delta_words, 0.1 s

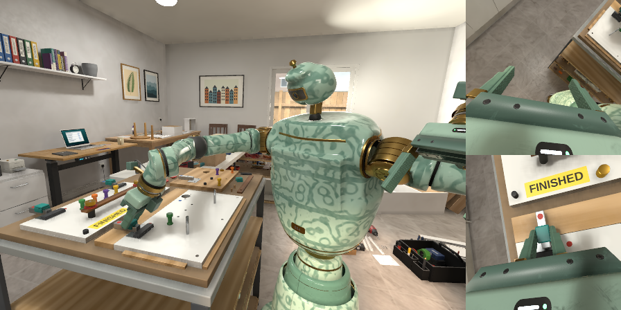R -280 312 586, -52 84 14, 26 0 96, 25. L 293 123 323, -57 81 -15, -24 1 97, 110. Base. Camera 376, 0 20 98, 100 -2 0

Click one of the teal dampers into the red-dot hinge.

R up 2 away 1 tipaway 0 close 24 L right 1 up 1 tipaway 0 B500500500
